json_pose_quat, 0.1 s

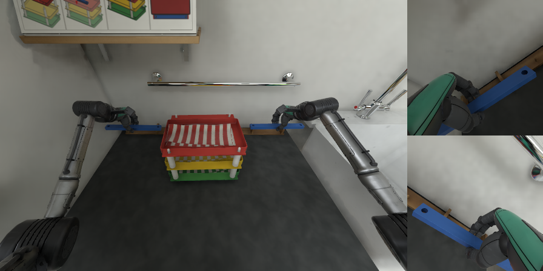R 661 -337 112, 15 1 -99, 99 0 15, 19, tips 15 28 124, 24 62 126, 6 63 125, -10 42 56, -22 41 51. L 650 322 110, 14 0 -99, -99 0 -14, 19, tips 15 -28 124, 24 -63 126, 6 -63 125, -10 -43 56, -22 -42 51. Base. Head 0 33. Camera 167 0 512, 73 0 -68, 0 -100 0
{"right": {"position": [0.661, -0.337, 0.112], "rotation": [0.049, 0.707, 0.704, 0.055], "gripper": 0.019, "thumb": [0.015, 0.028, 0.124], "index": [0.024, 0.062, 0.126], "middle": [0.006, 0.063, 0.125], "ring": [-0.010, 0.042, 0.056], "little": [-0.022, 0.041, 0.051]}, "left": {"position": [0.650, 0.322, 0.110], "rotation": [0.048, -0.704, 0.707, -0.050], "gripper": 0.019, "thumb": [0.015, -0.028, 0.124], "index": [0.024, -0.063, 0.126], "middle": [0.006, -0.063, 0.125], "ring": [-0.010, -0.043, 0.056], "little": [-0.022, -0.042, 0.051]}, "base": [0.000, 0.000, 0.000], "head": [0.001, 0.574]}

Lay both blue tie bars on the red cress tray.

{"right": {"position": [0.649, -0.333, 0.122], "rotation": [0.048, 0.706, 0.704, 0.055], "gripper": 0.005, "thumb": [0.016, 0.042, 0.120], "index": [0.023, 0.054, 0.124], "middle": [0.006, 0.056, 0.123], "ring": [-0.011, 0.042, 0.056], "little": [-0.021, 0.041, 0.052]}, "left": {"position": [0.631, 0.318, 0.119], "rotation": [0.045, -0.704, 0.707, -0.049], "gripper": 0.004, "thumb": [0.016, -0.044, 0.120], "index": [0.023, -0.054, 0.123], "middle": [0.006, -0.057, 0.123], "ring": [-0.010, -0.044, 0.056]}}
